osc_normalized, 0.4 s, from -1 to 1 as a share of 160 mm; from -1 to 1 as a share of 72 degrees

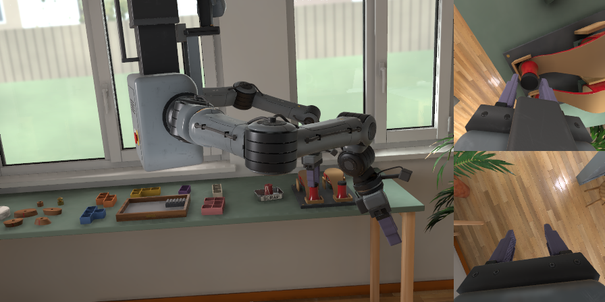R 460 -484 186, 35 -20 -92, -50 -87 0, 60. L 629 253 83, 0 0 -100, 75 66 0, 45. Base. Camera -171 -1316 655, 26 94 -23, 96 -28 -8

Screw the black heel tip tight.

[0.000, 0.000, 0.000, 0.000, 0.000, 0.000, -0.27, 0.001, -0.001, 0.003, -0.001, 0.000, 0.690, 0.04, 0.000, 0.000, 0.000]
